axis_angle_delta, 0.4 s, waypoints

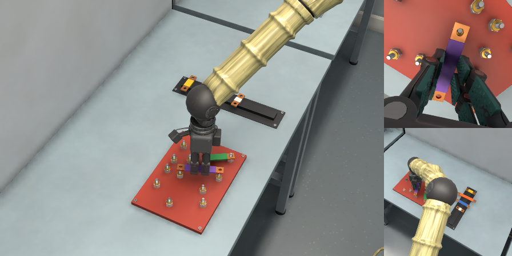R 730 298 68, -1 1 -100, 48 -88 -1, 21. Base. Camera 204 1202 1289, 37 -59 -72, -83 -55 3

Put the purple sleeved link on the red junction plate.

position: 0.1 0.0 -0.5; rotation: -0.67 -0.20 -0.72 0.7; gripper: 1.2
base: 0.0 0.0 0.0
